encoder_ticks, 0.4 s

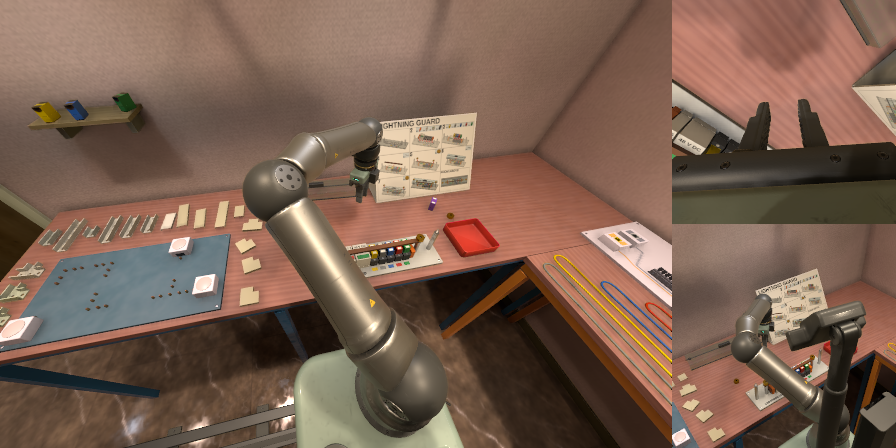R joints -41 53 -79 96 53 77 85, 561 -68 118, -1 0 -100, 74 -67 0, 29. Torso joints 474. Base. Head -12 49. Camera 9 134 633, 65 -13 -75, -20 -98 0
1584,2649,1154,3138,2647,2929,3016,29,474,0,0,2048,1917,2602

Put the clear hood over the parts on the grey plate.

1630,2706,1223,2938,2669,2979,2987,29,473,0,0,2048,1917,2602
